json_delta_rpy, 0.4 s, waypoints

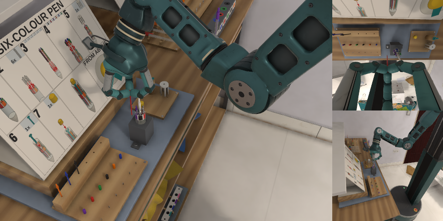R 484 -49 209, -1 -1 -100, -45 -90 1, 1, tips 0 -8 136, 8 4 136, -8 4 136. Base. Camera 146 419 760, 32 -61 -73, -89 -46 0

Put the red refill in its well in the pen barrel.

{"arm": {"position": {"x": -6.6, "y": -38.3, "z": -1.9}, "thumb": {"thumb_x": 0.0, "thumb_y": 8.0, "thumb_z": -6.0}, "index": {"index_x": -12.0, "index_y": -7.0, "index_z": -10.0}, "middle": {"middle_x": 12.0, "middle_y": -7.0, "middle_z": -10.0}}}
